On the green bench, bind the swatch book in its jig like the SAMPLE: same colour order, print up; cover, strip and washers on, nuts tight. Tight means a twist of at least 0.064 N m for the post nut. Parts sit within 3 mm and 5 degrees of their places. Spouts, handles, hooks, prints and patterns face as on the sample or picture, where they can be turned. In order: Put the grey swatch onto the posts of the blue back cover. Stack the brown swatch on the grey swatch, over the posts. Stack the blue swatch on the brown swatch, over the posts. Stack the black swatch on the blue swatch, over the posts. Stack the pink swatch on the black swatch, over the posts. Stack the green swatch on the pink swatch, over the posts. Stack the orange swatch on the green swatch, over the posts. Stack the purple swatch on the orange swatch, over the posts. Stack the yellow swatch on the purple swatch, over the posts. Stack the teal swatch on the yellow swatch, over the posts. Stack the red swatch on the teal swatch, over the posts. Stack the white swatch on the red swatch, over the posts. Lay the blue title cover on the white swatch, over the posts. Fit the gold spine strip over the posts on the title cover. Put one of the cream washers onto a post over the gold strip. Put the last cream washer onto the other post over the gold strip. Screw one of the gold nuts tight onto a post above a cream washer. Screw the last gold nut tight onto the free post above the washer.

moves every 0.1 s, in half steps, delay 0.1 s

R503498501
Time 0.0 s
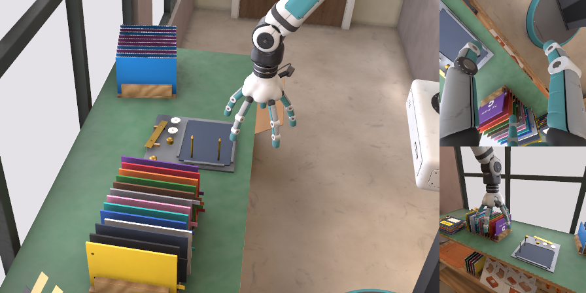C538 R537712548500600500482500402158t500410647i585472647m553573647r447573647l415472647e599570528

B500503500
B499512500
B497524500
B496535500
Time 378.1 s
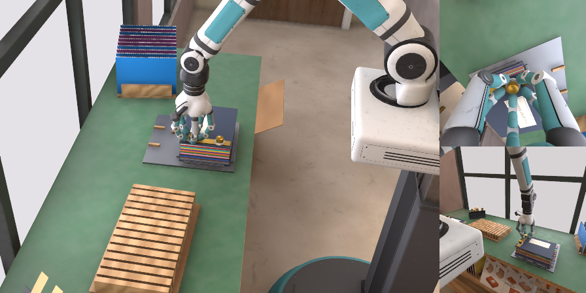C538 R494746579500600500487500599029t500478647i522493646m513519646r487518646l479493647e555603565

R502498499500536500500t500505500i496501500m497496500r503496500l505501500
R503498501500560500500i496501500m497496500
R503498501500580500500t500504497i495502497m497496497r503495496l506502496
R503498501500596500500t500508494i490504493m494491493r507490492l512504492
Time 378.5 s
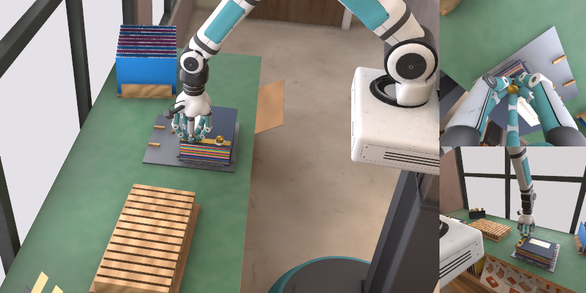C538 R494746579500600500513500599019t500483647i517494647m510514647r490515647l483495647e555603565

R503498501500602500500t500508494i489504493m492491492r507490492l513503492
R501496502500604500500t500506497i492504496m492495495r504492496l509501495
R503496501501604502500t500507496i490505494m489495494r503489494l511500494
R503496501501602502500t500507497i491506495m490496495r502489495l512499494
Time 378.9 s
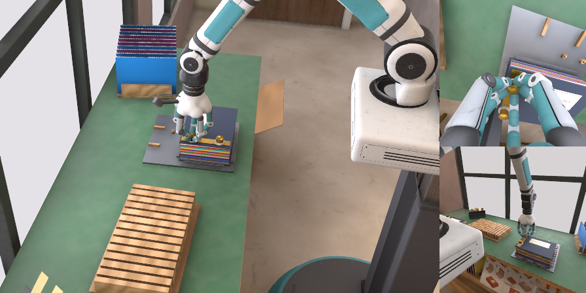C538 R494747579500600500577500564017t500484645i516493645m512512645r493515645l484497646e555603566

R503496501500590500500
R503496501500572500500i491506494m490496495
R503496501500540500500t500509495i489504493m488495494r504488493l513503493
R502498499500514500500t500510494i487505492m489492493r505486492l514503492
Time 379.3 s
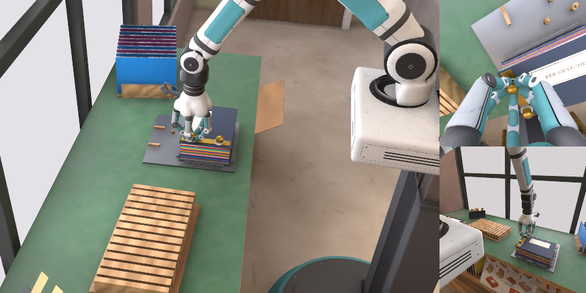C538 R494747579500600500600500503017t500484646i516495646m511513645r491514646l485494646e555603565

Rt500511494i486505491m488491492r506485491l516504491
hold
Rt500508495i489504493m491493494r505488493l512503493
R503496501500502500500t500503499i496501498m497498498r502496498l504501498
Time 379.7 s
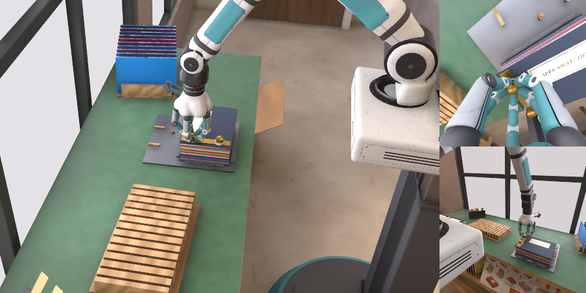C538 R494747579500600500600500498017t500484646i516495645m510512645r491514646l485494646e555603565

R503496501500498500500t500499500i501500500m500501500r499500500l499500500
R502496499500472500500m500501500r499501500
R502496499500440500500t500499500m500501500l499499500
R503498501500416500500i501500500r499501500
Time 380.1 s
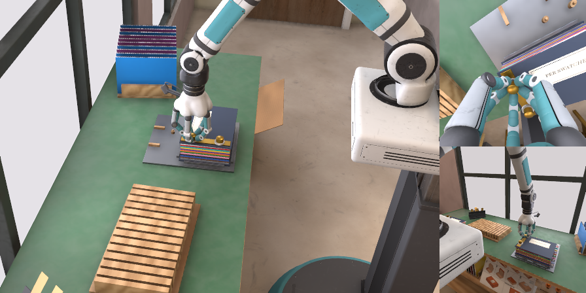C538 R494746579500600500599500512020t500482646i518495646m512514646r491516646l483494646e555603565

R503498501500404500500t500497500i503499500m502502500r498502500l497499500
R503498501498398501500t500496499i504498500m503503499r498503500l497499500
R503498501498396501500i502499500m502502500l497499500
R501498502500398500500t500498500i501499500m501502500r498502500l497499500
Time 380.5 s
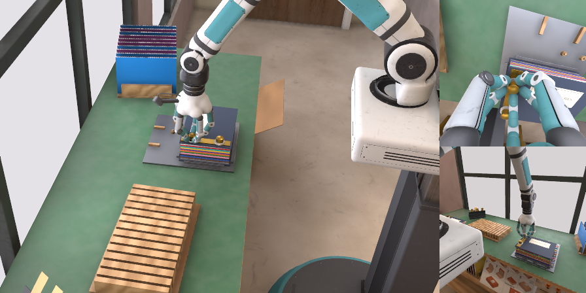C538 R494746579500600500566500575026t500479646i521494646m513516645r489518646l481493646e555603565

R501498502500398500500t500498501i501499500m500501501
R503500501500406500500i502499501m500502501r498501501l498500501
R503500501500420500500
R503498501500448500500
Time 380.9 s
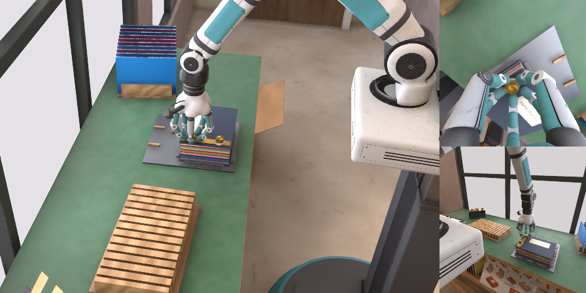C538 R494746579500600500500500600030t500477646i522493646m514518646r487519646l478493646e555603565

Rt500499500
R503498501500496500500
hold
Ri499500500r500499500l501500500
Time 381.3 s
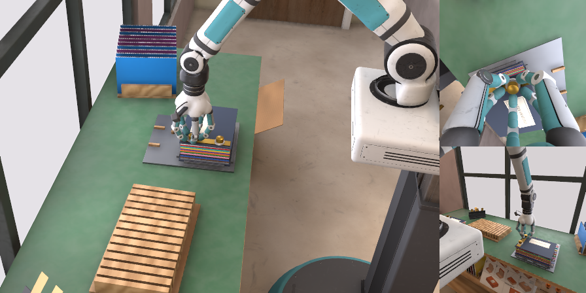C538 R494746579500600500484500599031t500476646i522493647m513519646r486520647l478493647e555603565

R503498501500502500500t500504500i496501500m498498501r502496500l505502500
R503498501500504500500i495502500m498497501r503496500
R501498502500506500500t500504500i495502500m497496500r503496500l506502500
R501498502498510501500t500504501i495502500m497495500r503495500
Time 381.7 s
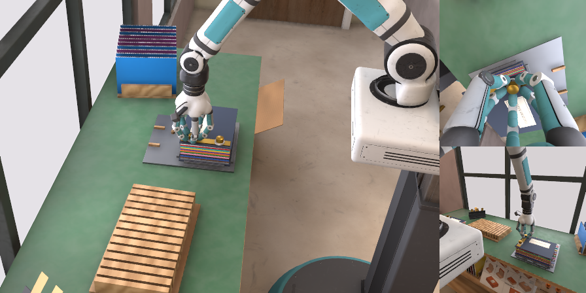C538 R494746579500600500486500599025t500479646i519494647m512517647r488517647l481494647e555603565

R503498501498530501500t500504501
R503498501500552500500t500501499i498501498m499498498r501498498l504501498
R502498499500574500500t500503497i494502496m496495496r504494496l508502496
R502498499500592500500i493503496l509502496
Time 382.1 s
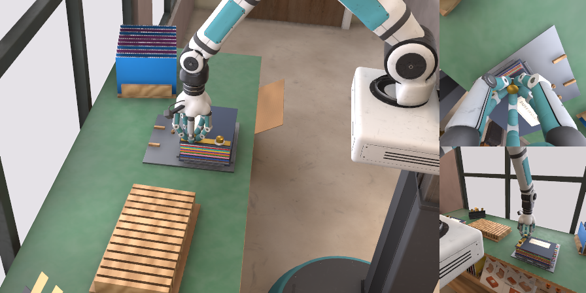C538 R494746579500600500514500599019t500482647i516494647m511514646r490514647l484495647e555603566

R503498501500602500500t500505497i491504495m494493495r505492495l511502494
R503498501500604500500t500508496i487506492m490490492r507487492l516501491
R503498501500604500500i487507492m488491492r506487492l517500491
R502496499502604499500t500506497i489507493m489493494r502488494l515498492
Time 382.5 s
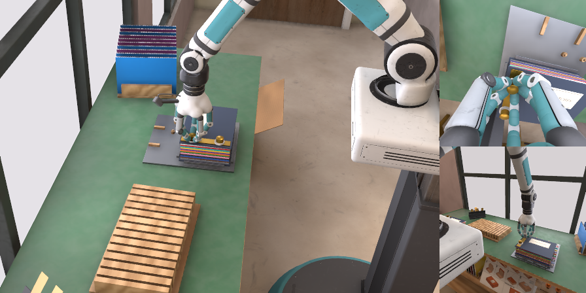C538 R494747579500600499578500562017t500483645i515492646m512512646r495515645l484498647e555603566

R500496500502594499500t500507496i488510492m488492493r500486494l517498491
R500498500501580502500t500509495i487513491m488490492r499484493l519497490
R501496502501552502500t500510494i485512489m487489490r502484491l520497489
R501496502500522500500i485512489m488487489
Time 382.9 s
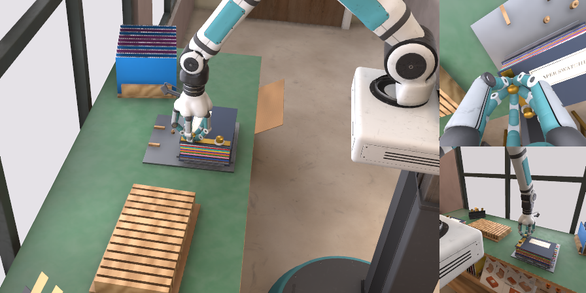C538 R494747579500600500600500503016t500483645i515492646m510513646r494514645l484497646e555603565

Rm489487490r502484492
Ri485513489
Rt500508495i485508490m490488491r504487492l517501490
Rt500504498i494505496m495494496r501493497l508499496
Rt500499500i501500500m500501500r499500500l500499500
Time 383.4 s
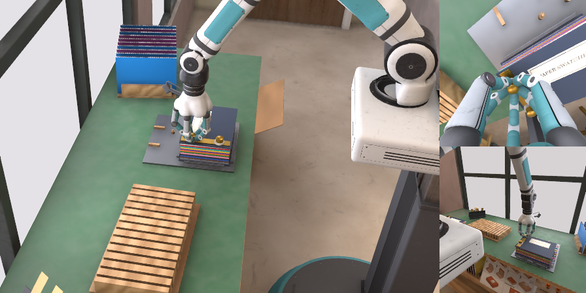C538 R494747579500600500600500498016t500483645i515492646m510513646r494514645l484497646e555603565

Rr499500500l499500500
Rt500499500i501500500m500501500r499500500l499499500
Rt500499500i501500500m500501500l499499500
Rt500498500i502499500m501501500r499501500l498499500
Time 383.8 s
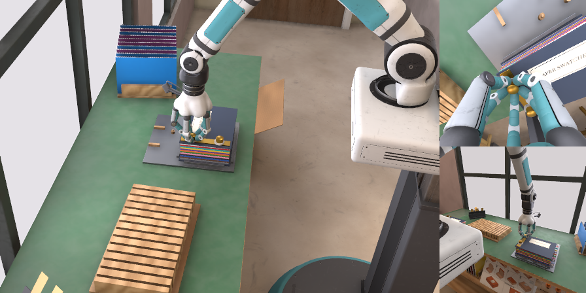C538 R494746579500600500600500498021t500481645i517492646m511515646r493516646l483497647e555603565

Rt500497500i504499500m502503499r497502499l497499500
Rt500498500r497502499
hold
Rt500499501i502500500m501502501r497502501l497498500
R503496501t500498501i502501500m501502501r497501501
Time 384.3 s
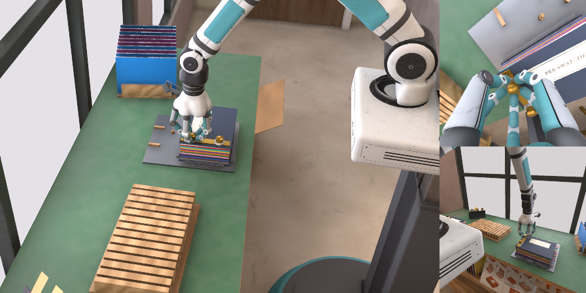C538 R494746579500600500600500498026t500479645i520491646m513517645r490518645l480496647e555603565

R503492501t500498501r497501501l498498500
R503486501i502501500l499498500
R503482501t500499500
R503484501r499500500
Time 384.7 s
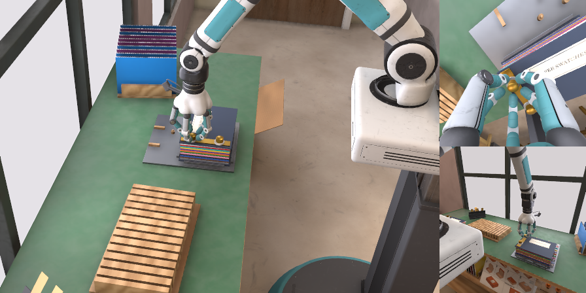C538 R494744579500600500600500498030t500477647i522492646m514519646r487519646l478493646e555602565

hold
hold
R503492501t500499500i501500500m501501500r499501500l499500500
R503484501t500495500i504499500m503504500r497504500l496499500
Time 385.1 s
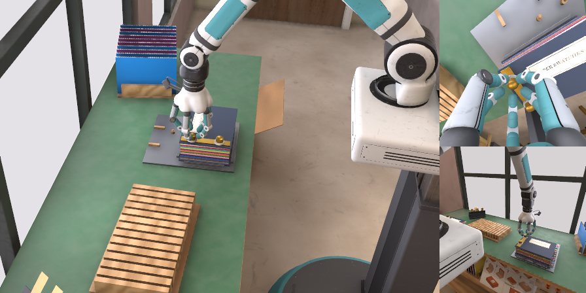C538 R494743579500600500600500498031t500476646i523492646m514519646r486519646l478493646e556601565

R504474500t500492500i507498500m505507500r495507500l492497500
R507462501t500490500i510497500m506509500r494508500l490497500
R513450501t500489500i511497500m507509500r493509500l489496500
R522442499t500489500i512497500m507509500r493509500l489496500
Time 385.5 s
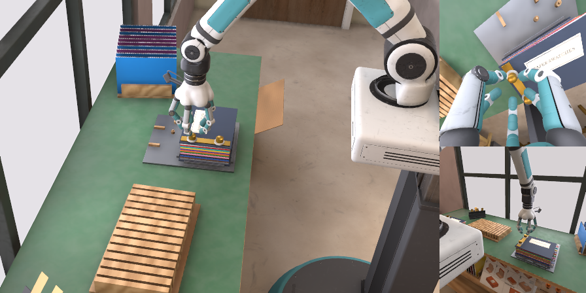C538 R495737579500600500600500498049t500467646i530490646m519526646r481526646l469490646e559597564

R531442497t500490500i511497500m507509500r493509500l489497500
R539448498l493498500
R539462498
R537476499m501501500
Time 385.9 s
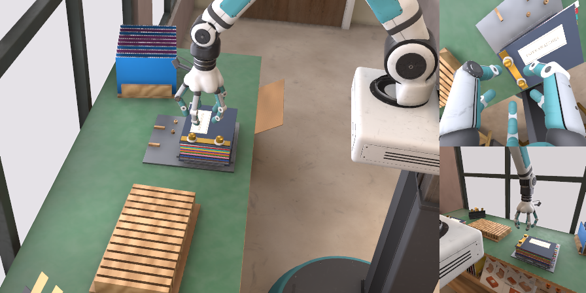C538 R502725578500600500600500498072t500456646i542486646m526536646r474535646l458487646e568589563

R528486499
R517490499
hold
hold
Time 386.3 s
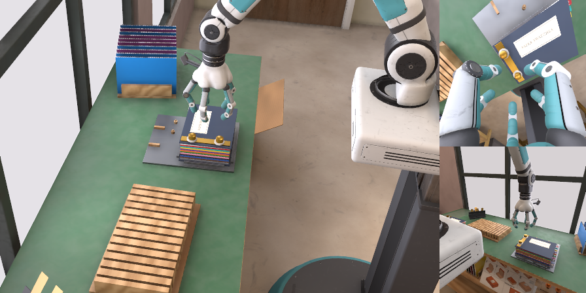C538 R506722578500600500600500498074t500455646i543486646m527536646r474536646l458486646e573585562

hold
R503498501
hold
hold
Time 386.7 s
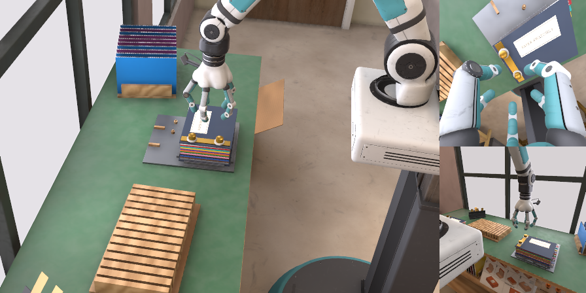C538 R506722578500600500600500498074t500455646i543486646m527536646r474536646l458486646e574585562

hold
hold
hold
hold
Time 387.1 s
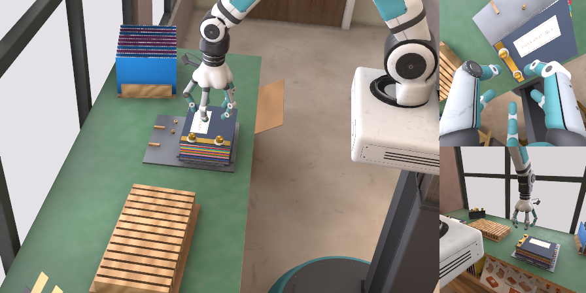C538 R506722578500600500600500498074t500455646i543486646m527536646r474536646l458486646e574585562

done
